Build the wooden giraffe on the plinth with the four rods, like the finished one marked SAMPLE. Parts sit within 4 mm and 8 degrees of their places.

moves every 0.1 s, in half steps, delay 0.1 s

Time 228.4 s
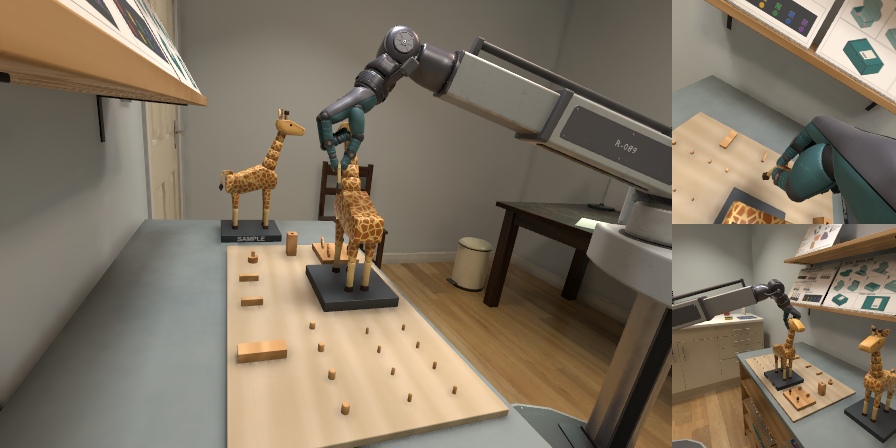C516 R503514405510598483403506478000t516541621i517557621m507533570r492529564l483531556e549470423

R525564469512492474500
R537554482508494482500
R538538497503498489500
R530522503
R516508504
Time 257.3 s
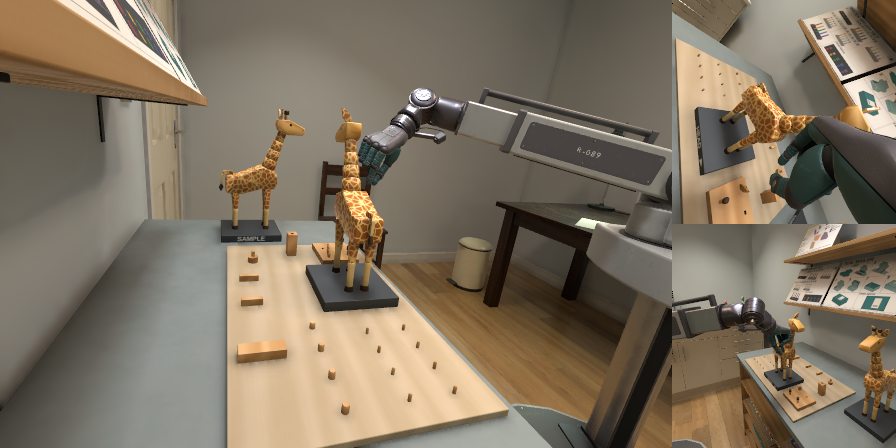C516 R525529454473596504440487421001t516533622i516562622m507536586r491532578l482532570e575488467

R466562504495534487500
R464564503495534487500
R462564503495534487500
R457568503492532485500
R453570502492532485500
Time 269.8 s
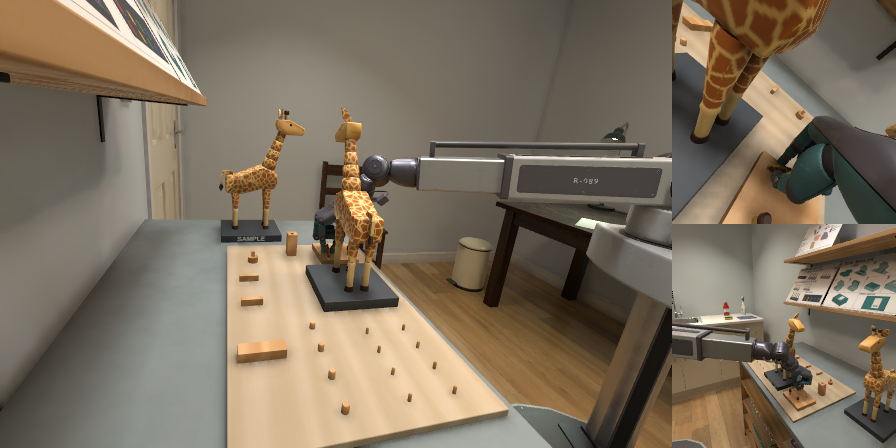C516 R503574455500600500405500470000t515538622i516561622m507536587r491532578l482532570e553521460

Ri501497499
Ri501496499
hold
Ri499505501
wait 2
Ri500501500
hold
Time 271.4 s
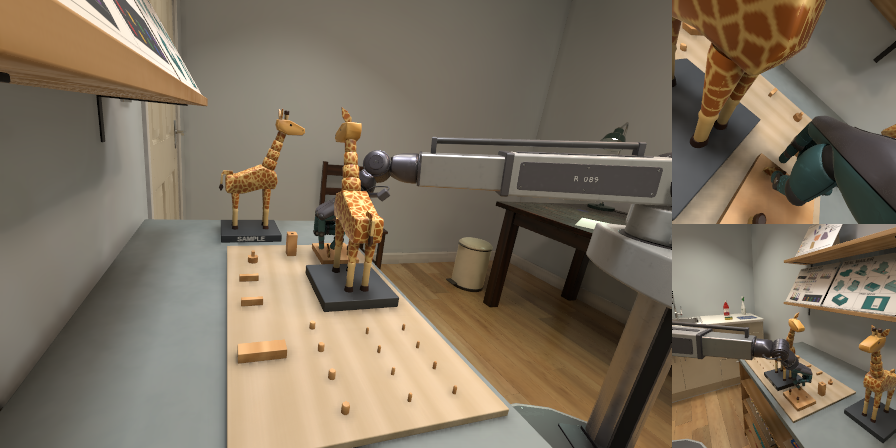C516 R503571455500600500405500470000t515537622i515567623m507536587r491532578l482532570e553519460

R498482500i500499500
Rl500500501
Ri500497500m501500500
Rt500502499r500500499
R500500502t501507498i501493499m501499498r500500497l501500498
Rt500499500i500499500m500500499r500500499l501500500
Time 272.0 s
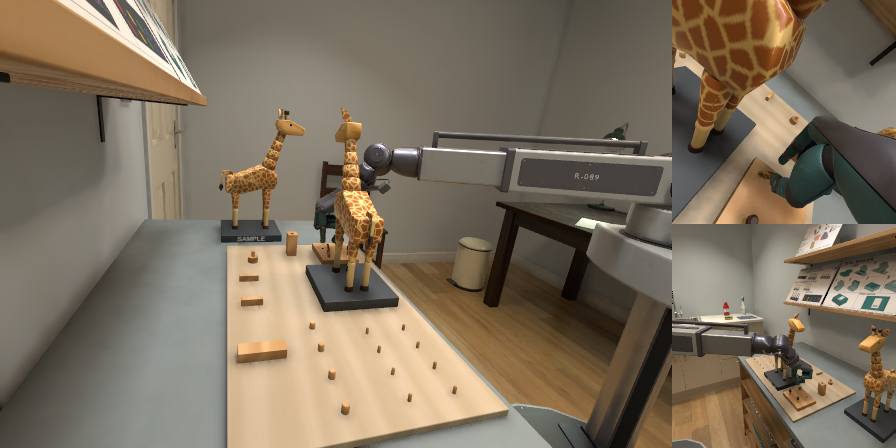C516 R503567455500600500405500470001t515534622i515564622m506536587r491531579l482532570e553515460

R500500502m499500500l500500501
hold
Rm500500501
R500500500
hold
R500504500500498500500
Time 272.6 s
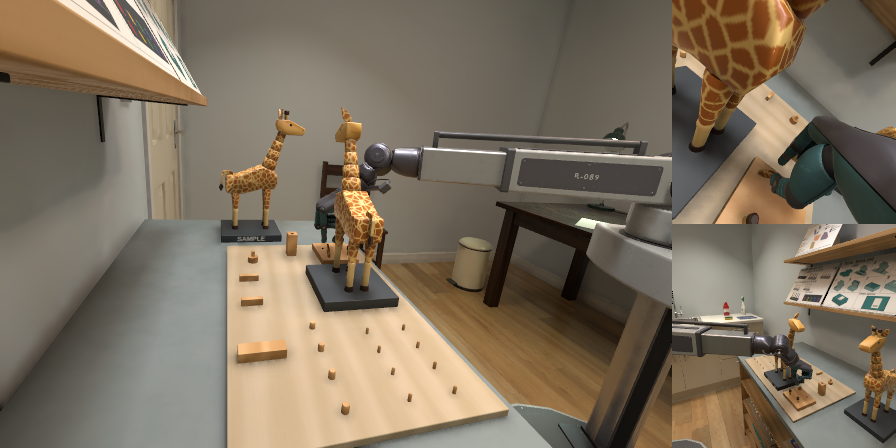C516 R504567455500600500405500470001t515533622i516562622m506536587r491531578l482532570e553515460

R498516500500496500500
R498530500502494500500
R498534500
R500528498
R500516500
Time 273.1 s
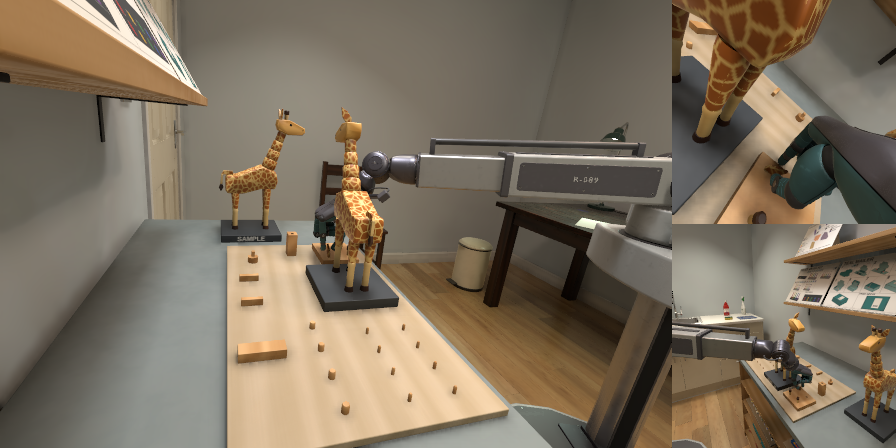C516 R503573455500600501406500467001t515533622i516562622m506536587r491531578l482532570e553519460

hold
hold
Rt500502500i500498500
Rt501505500i501495499
hold
Rt500504500i501496499
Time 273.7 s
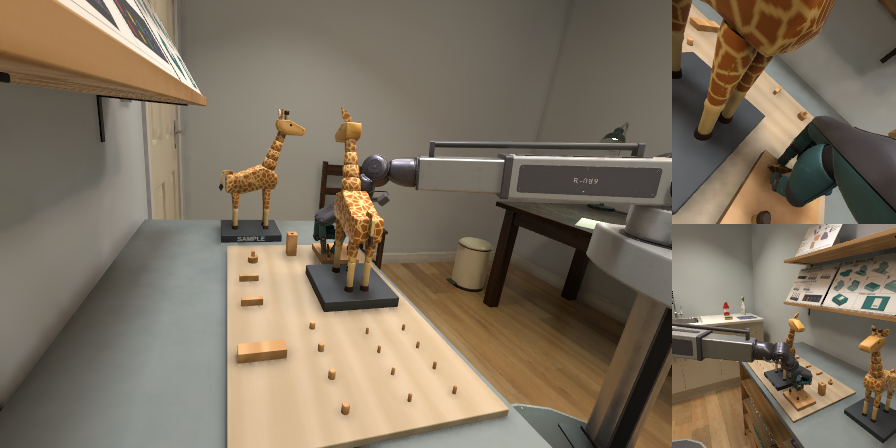C516 R503574455500600501406500467000t515536622i516559622m506536587r491531578l482532570e553521460

Rt500504500
hold
Rt499500500i499503501
Rt500504498i499506501m500500499l501500500
Rt501512496i500497499m500499496r500499496l501500497
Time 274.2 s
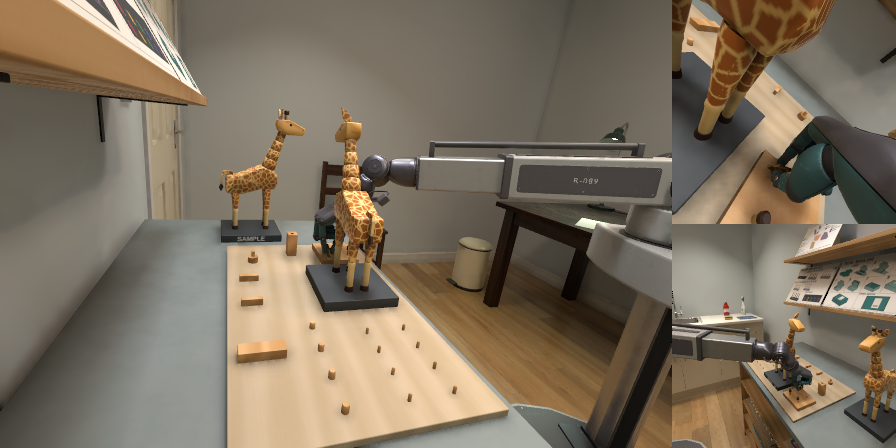C516 R504574455500600501406500467000t515538622i516559622m506536587r491531578l482532570e553521460

Rt501516495i501491498m500498496l502499496
Rm500498496r500499496
Rm500498496r500499496l502500496
Rt501515495i502491498m500498496r500499496l502500496
Rt501516494m500498496r500499496l501499496
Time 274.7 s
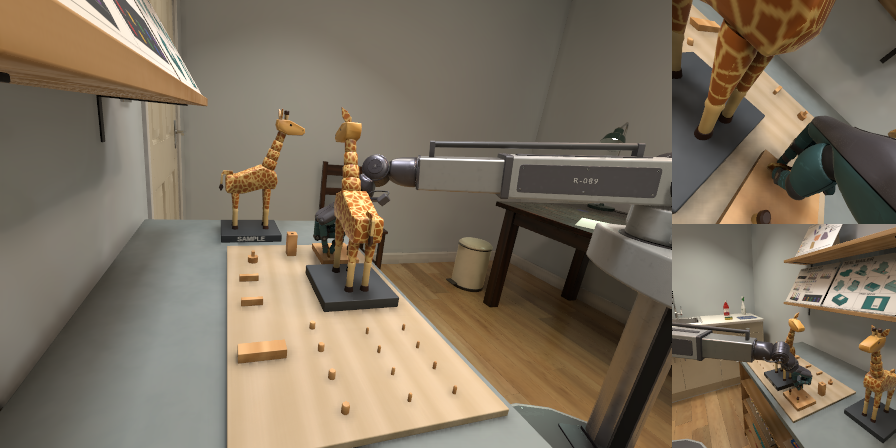C516 R504574455500600501406500467000t516542622i516557621m506536584r492530573l483531565e553521460

Rt501510497i501495499m500499498r500500498l501500499
Rt500502499i499499500m500500501r500500501l500500502
Rt500500499i499501500r500501502
Rt500499499
Ri500501500
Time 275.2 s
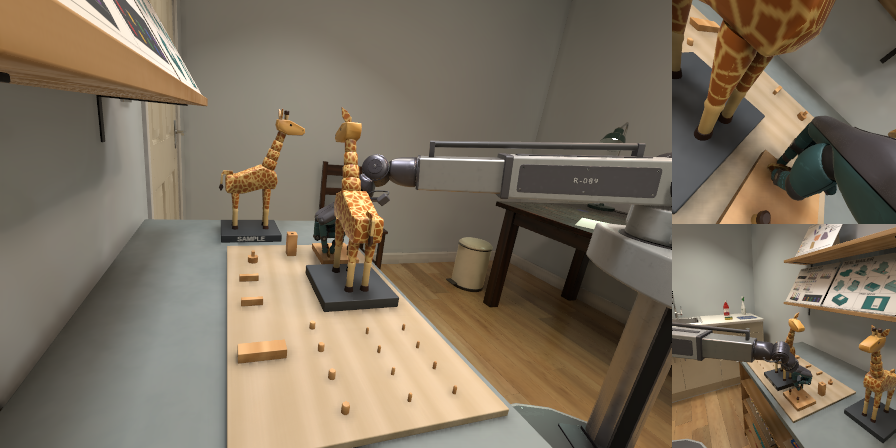C516 R504574455500600501406500467000t515540622i516558621m506536583r492530573l483531564e553521460

Rt500499500i500501500
Rt500497500i499504501
Rt500493500i499504501m500500501r500500502l500501502
Rt500495500m500500502r499501503l499501504
Rm500500502l499501504
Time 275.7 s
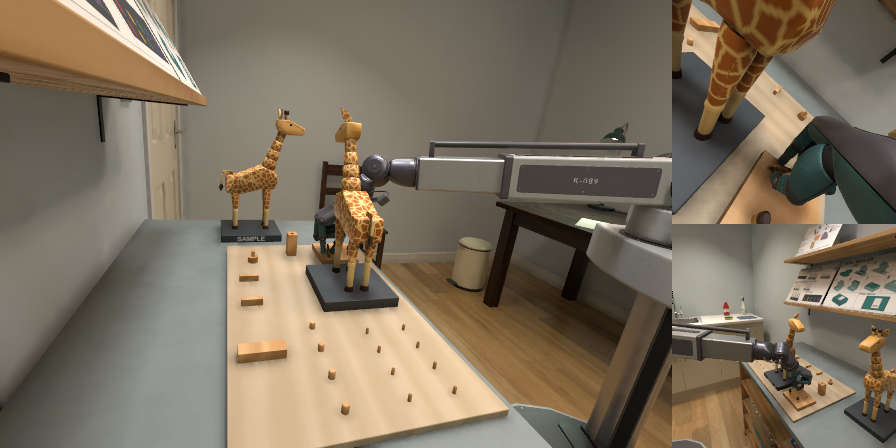C516 R503574455500600501406500467000t515535622i516562622m506536584r492530575l483531565e553521460

Rr500501502
Ri500499500m500500501l500501502
Rr500500501l500501502
R500496502l500501502
R500482502
R500470500
R500468500
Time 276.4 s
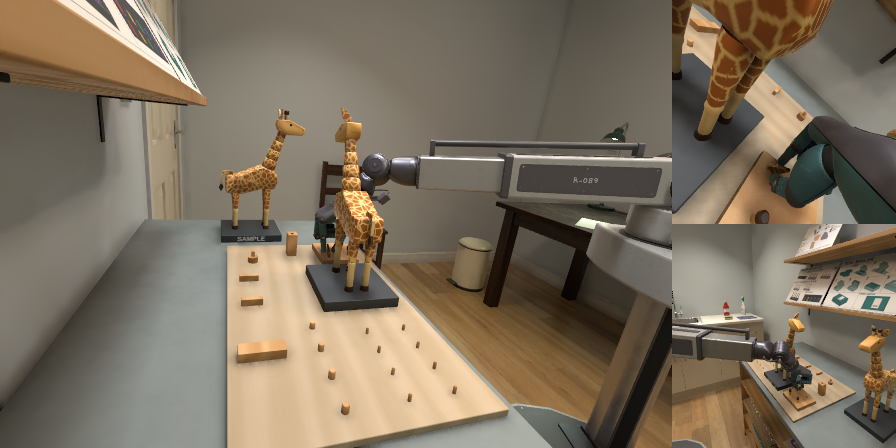C516 R504572455500600501406500467000t515533622i516562622m506536586r491531578l482532570e553520460

R498472500
hold
R500496500
hold
hold
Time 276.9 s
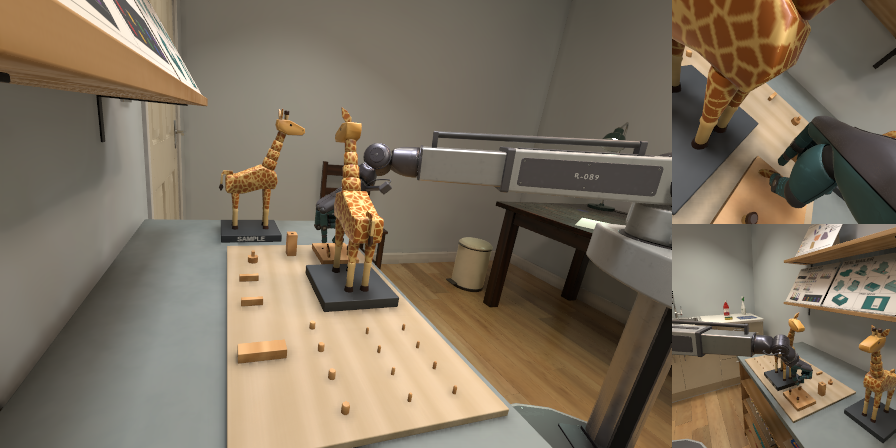C516 R504567455500600501406500467000t515533622i516562622m506536586r491531578l482532570e553515460

R498500500
R498500500498500499500
hold
hold
R498516500500498500500
R496530501
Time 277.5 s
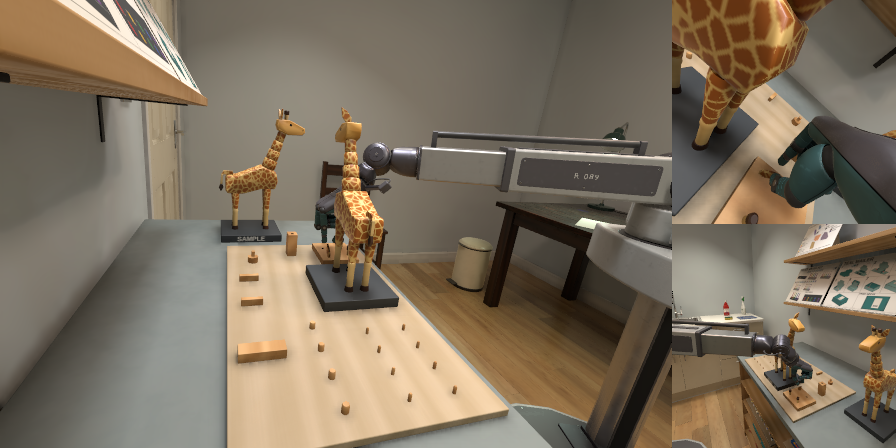C516 R504567454501600500406500467000t515533622i516562622m506536586r491531578l482532570e553515460

R496534501
R498528500
R500516500
hold
hold
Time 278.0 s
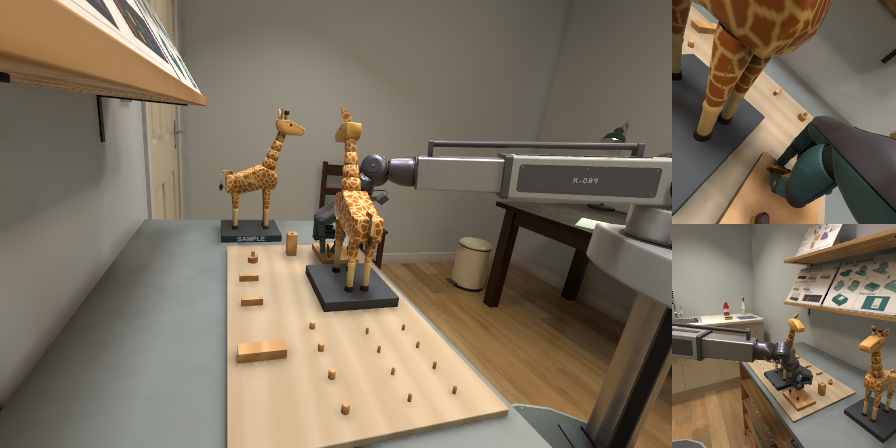C516 R503574454501600500406500466000t515533622i516562622m506536586r491531578l482532570e552521460

Rt499502500i500498500
Rt500505500i501495499
Rt500505500
Rt500505500i501496499
Rt500505500
Rt500505500i500499500
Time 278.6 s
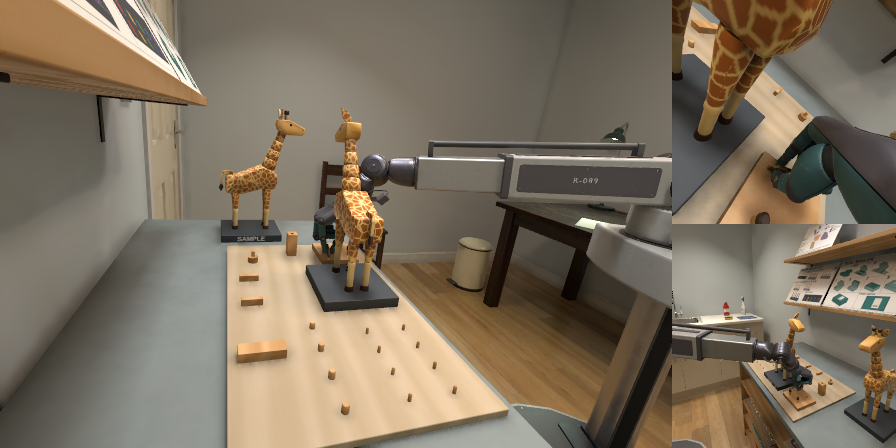C516 R503574454501600500406501466000t515538623i517557621m506536586r491531578l482532570e552521460

Rt500502499i499502501
Rt500507497i500497500m500499499r500500498l501500500
Rt501511495i501493498m501498496r500499496l501499496
Rt501512494i501491497
Rt501514495i502490497m500498496r500499496l502499496
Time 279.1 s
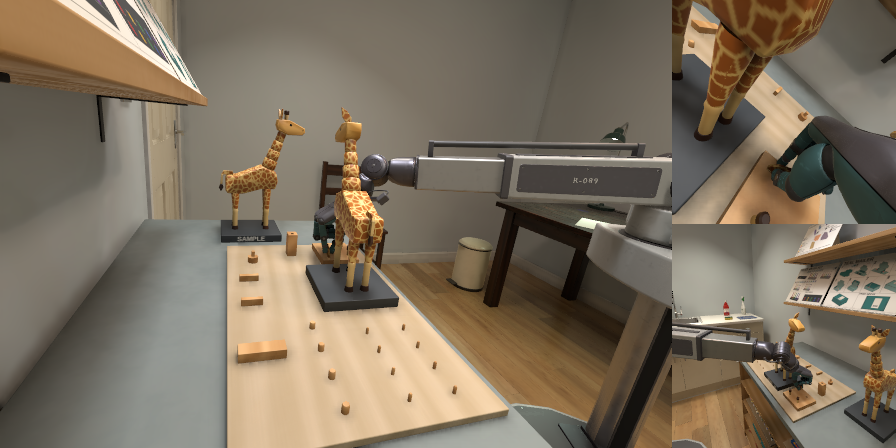C516 R503574454501600500406501466000t516540622i517556621m506536585r491531576l482532568e552521460

Rm500498496r500499496l502500496
Rm500498496r500499496l501500496
Rm500498496r500499496l501499496
Rt501514494m500498496r500499496l500499496
R498496500m500499496r500499496l500500496
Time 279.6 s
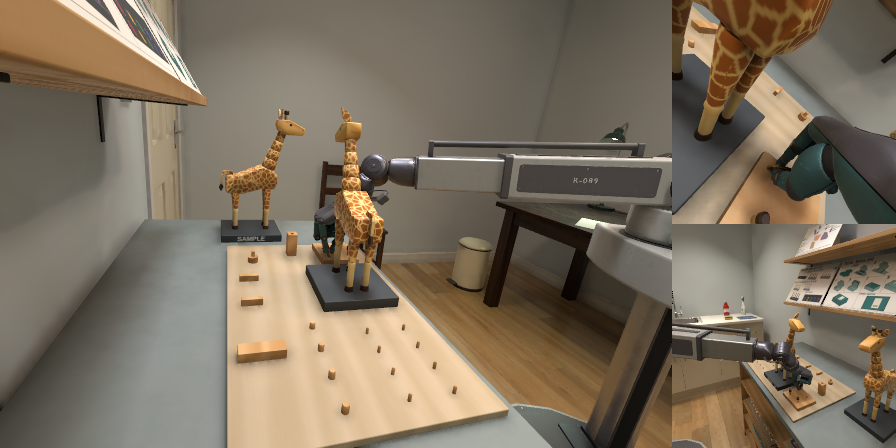C516 R503574454501600500406501466000t516540622i517556621m506535582r492529571l484531562e552521460

R500480500500502498500m501499496r500499496
R502458501498508499500m501499496r500500496
R512438505495518497500
R525426508495526495500m500499496r500500497
R532426511494532493500
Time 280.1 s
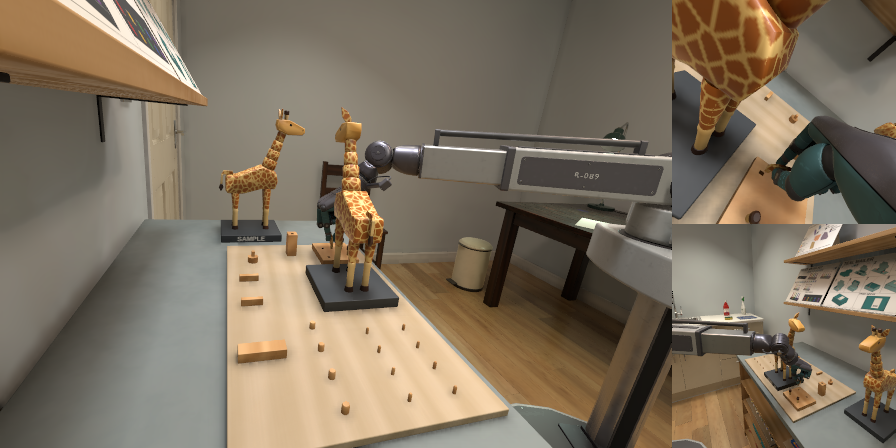C516 R505563455502600497403502475000t516541622i517556621m507534579r492529566l483531557e554514460

R532430511492536494500t501513495m500499496r500500497l501500500
R529436509492536494500m500499496
R529438509492536494500
R527440508492536494500t502513495m500499496
R525442508492536492500
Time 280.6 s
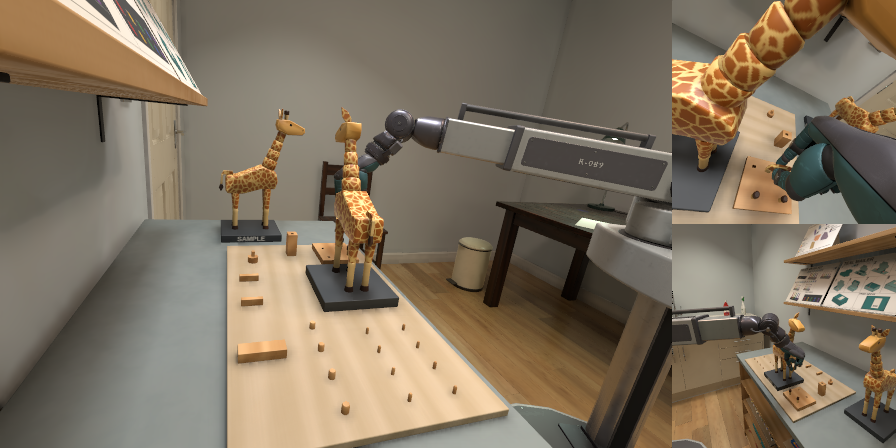C516 R514545457505599489401506508000t515541622i517556621m507533574r492528565l484531556e563497457

R522444507492536492500m500499496
R520444505492534494500
R520444505492534494500
R518444506492536492500
R515444502492536492500
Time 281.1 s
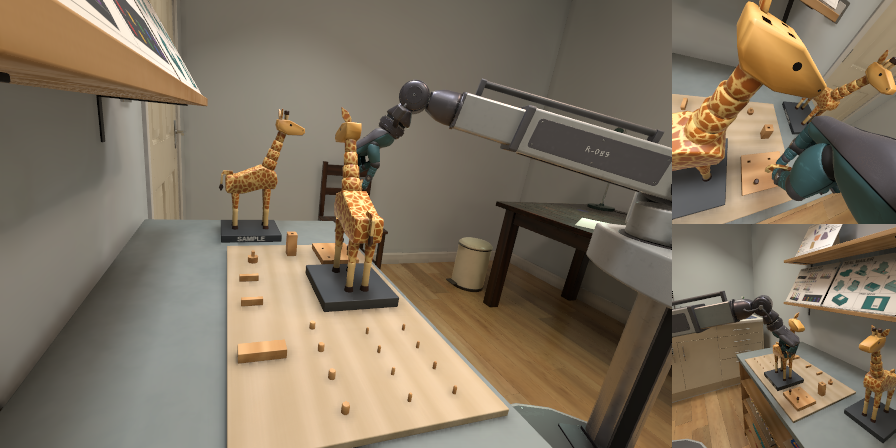C516 R520529458506598480409514540000t515541622i517556621m506533571r492528565l484531556e568484454

R513444501492536494500
R510442499492536494500
R508442498492534492500
R505440497492534492500
R501438496492536494500
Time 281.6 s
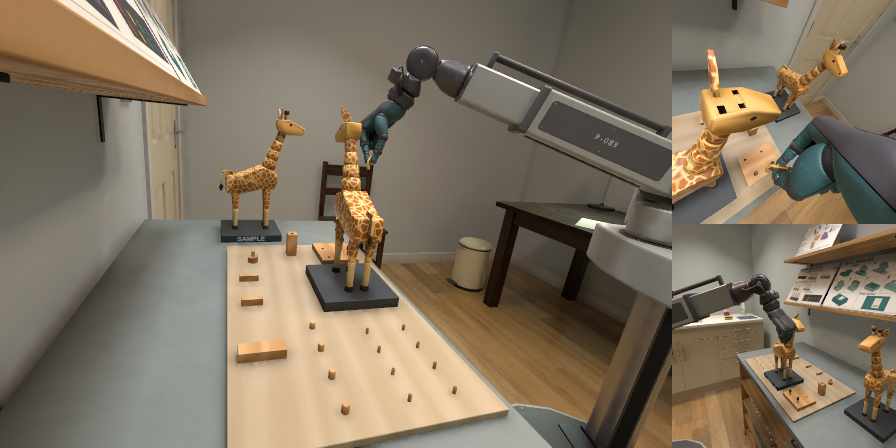C516 R523513458503596471429523566000t515541622i517556621m507533570r492528565l484531556e568469451

R496436493492536494500
R491436488492536492500t503513495
R483436482492536492500
R476436477492534494500
R465442470492532494500
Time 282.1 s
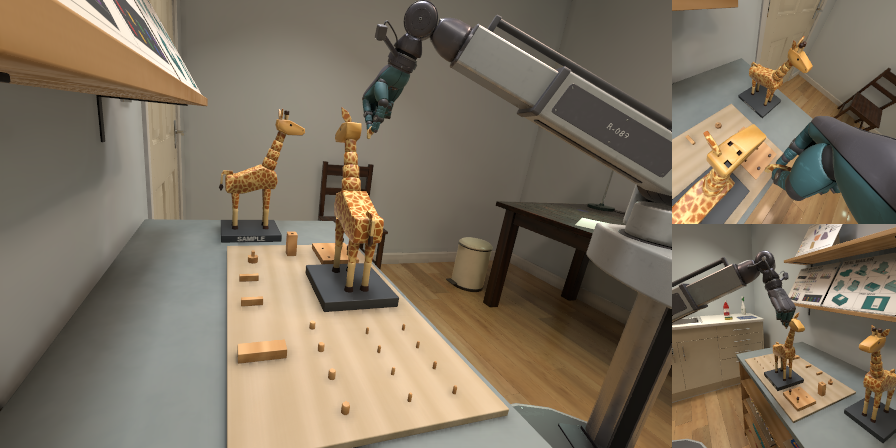C516 R521496454498593464457532584000t516541622i517556621m507533570r492528565l484531556e562453446

R460452465492528494500
R466474465495520495500
R476492471497514497500
R486500485
hold
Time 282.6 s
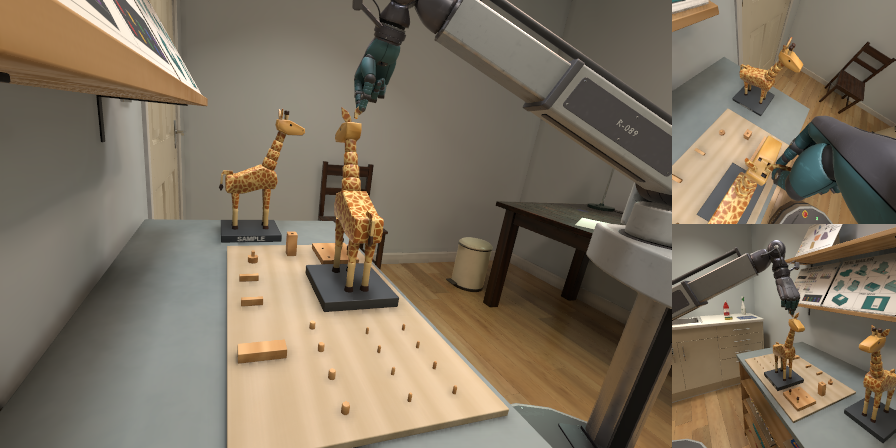C516 R513487446494592461475537590000t516541622i517556621m507533570r492528565l484531556e550443438

hold
hold
hold
R503500495502500500500
R508500490503502497500
R506504490503502497500
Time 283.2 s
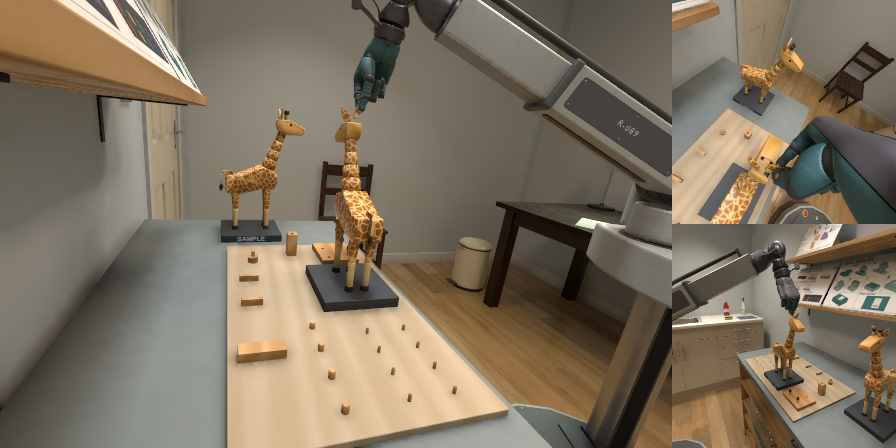C516 R513487444494592461476536590000t516541622i517556621m507533570r492528565l484531556e549443437

R501510496
R500512500
R498510500t504513495
R499506502
R499504504
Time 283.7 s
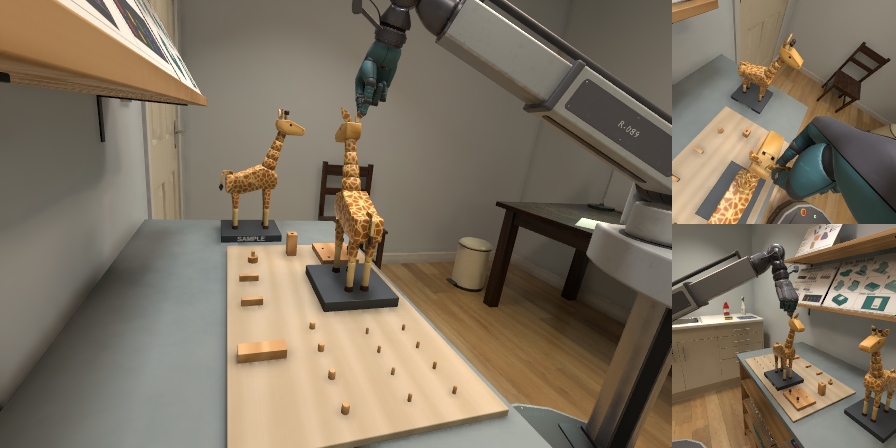C516 R514489443494593463477535591000t516541622i517556621m507533570r492528565l484531556e550444435

R500502506
R500502506502500500500
R498500500512498497500
R498500492521496495500
R497500488527496493500
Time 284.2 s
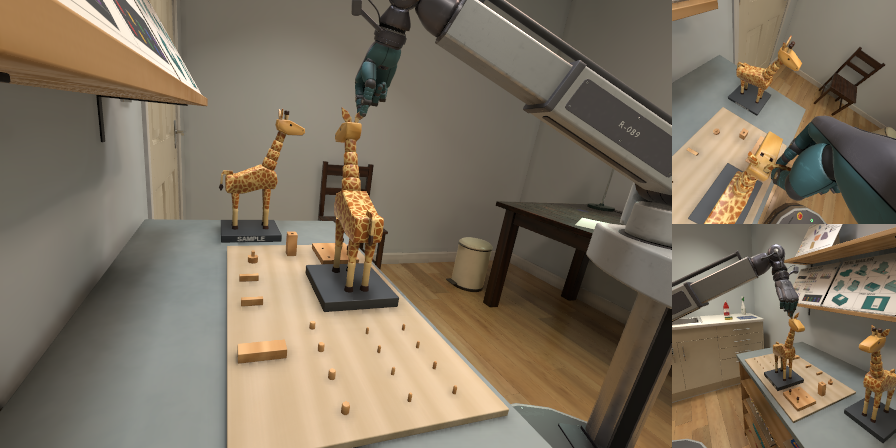C516 R514490443496595468477531592000t516541622i517556621m507533570r492528565l484531556e549445434

R495500489527496493500
R496500491527498493500
R496502491523498494500
R497502495514500497500
hold
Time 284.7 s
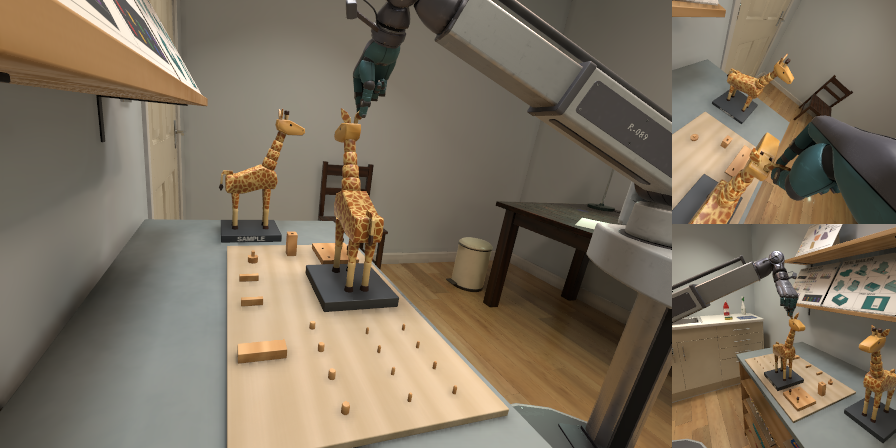C516 R514490441502599490475510596000t517541622i517556621m507533570r492528565l484531556e546447422

hold
R499496504
R499488504496500499500
R498490507489500497500
R498494507483502496500
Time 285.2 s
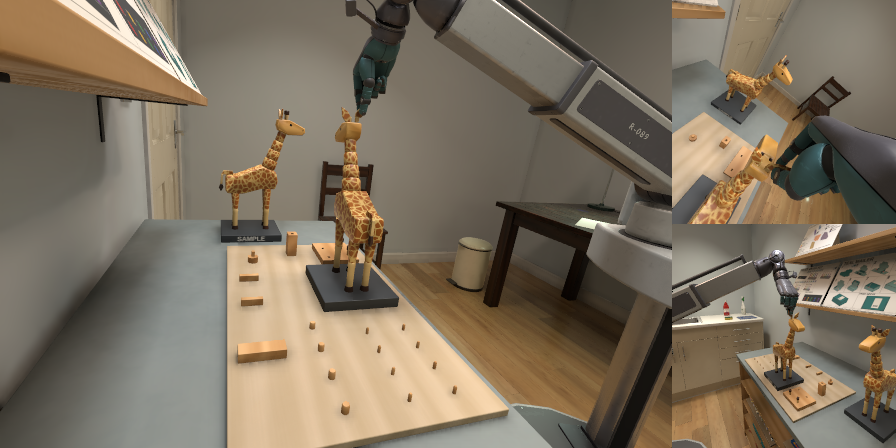C516 R514488441503599490476510596000t517541622i517556621m507533570r492528565l484531556e546446421

R498498507478502495500
R500498506476502496500
R498500507481502497500
R499500504487500497500
R499500502493500498500
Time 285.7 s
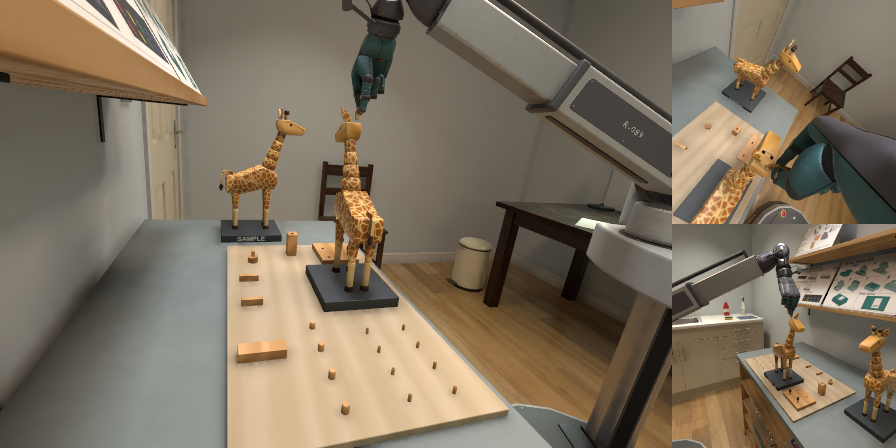C516 R513488442506596471478529593000t517541622i517556621m507533570r492528565l484531556e543442429

hold
hold
hold
R500500506494502501500
R501502512486502501500
R501506512486502501500
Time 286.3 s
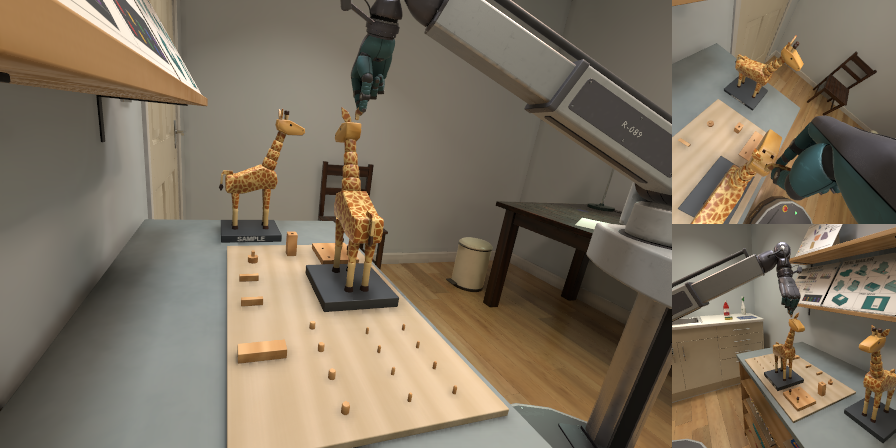C516 R514487442506595468479533592000t517541622i517556621m507533570r492528565l484531556e543442432

R502510508490502501500
R500512502
R499510502
R499506502
R501502504
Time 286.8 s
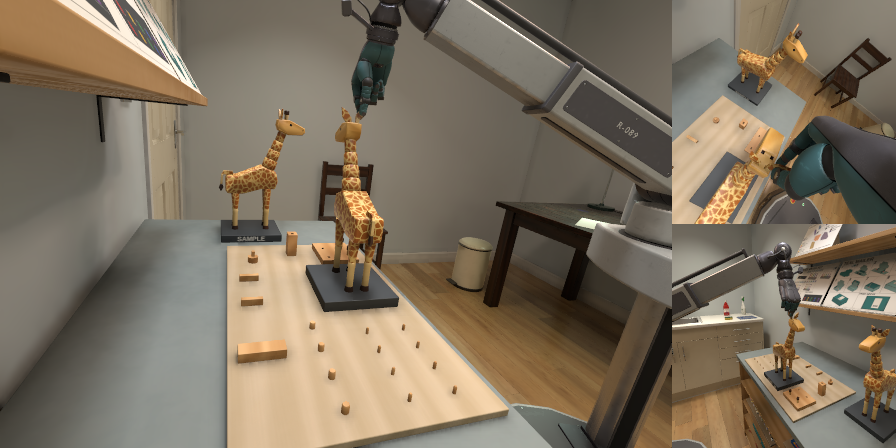C516 R514490443505592461480539590000t517541622i517556621m507533570r492528565l484531556e544443437

R501502506
R500502506502500500500
R498500500512498497500
R496498493522496497500
R495498489528496495500
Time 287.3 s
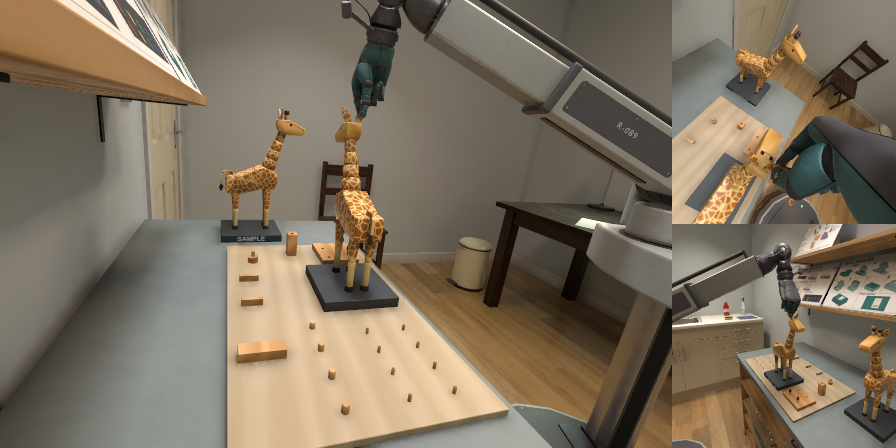C516 R514490444506593464479536591000t517541622i517556621m507533570r492528565l484531556e543444435

R495500489527496493500
R495502489525498494500
R496502491523498494500
R499500496516498496500t502514494
hold
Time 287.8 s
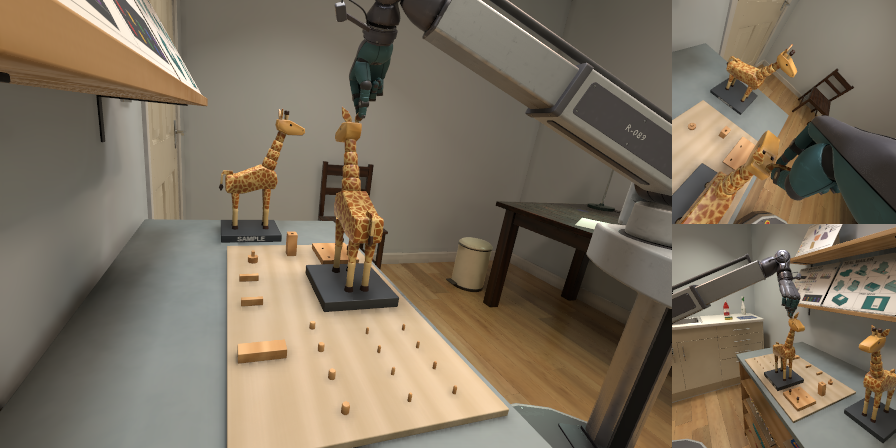C516 R513490442512598487478515596000t517541622i517556621m507533570r492528565l484531556e540446422

hold
hold
hold
hold
R499502504
hold
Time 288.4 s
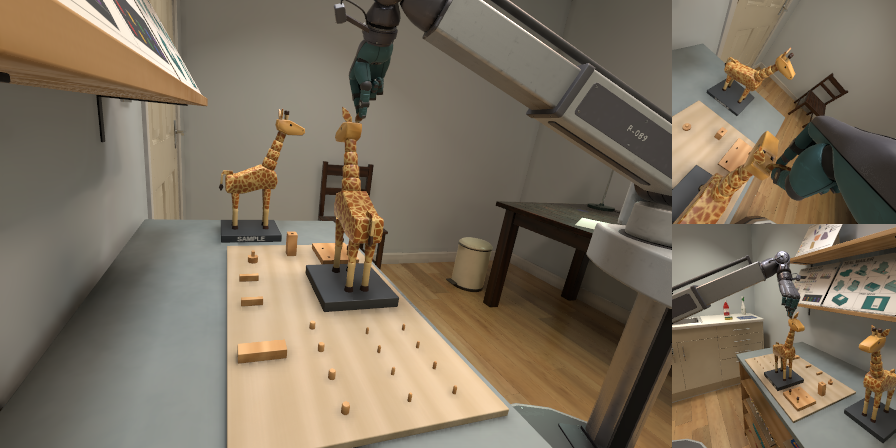C516 R514490441513599490477513597000t516541622i517556621m507533570r492528565l484531556e540446421

hold
hold
R499504502
R498508500t502510496i501493498
Rt500503499i500498499r500500499
Rt500499500i500501500r500500499l500500499
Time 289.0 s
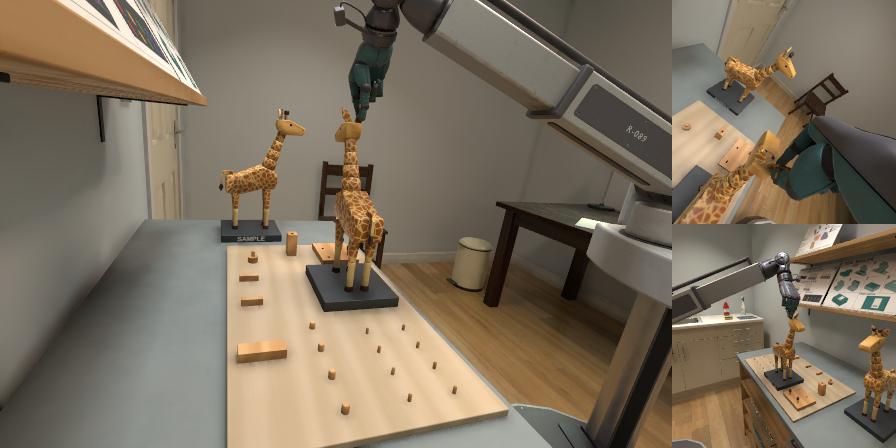C516 R513491441513599490477513597000t516541622i518556621m507533570r492528565l484531556e540447421

Rr499500500l499500500
Ri500501500r499500500l500500501
Rt501500499i500501500r501500500l500500501
Rt501497500i500503501r501500500l501500500
Rt500493500i499505501m500501505r500500503l500500502
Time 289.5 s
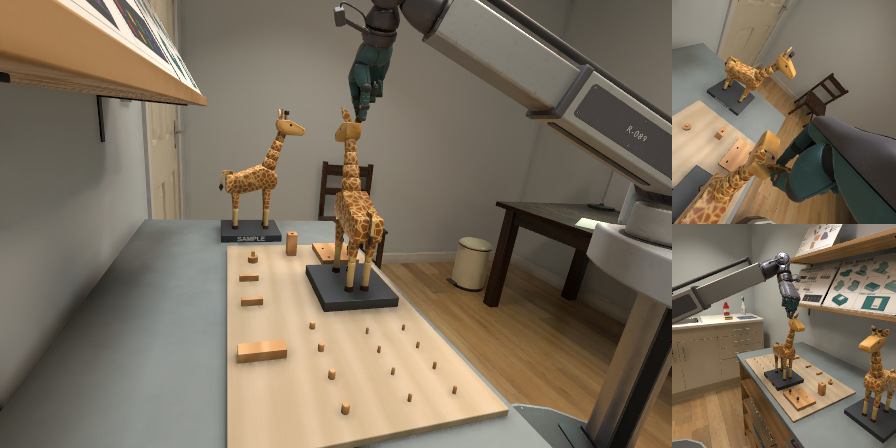C516 R513491441513599490477513597000t516539622i517558622m507532570r492528565l483531556e540447421

Rt499494500m500501510r499501506l500500508
Rt499497499i499502500m500501511l500499508
Rm500503510l499501508
Rt499500500m500503507r500501503l500501504
Rm500502505r500501503
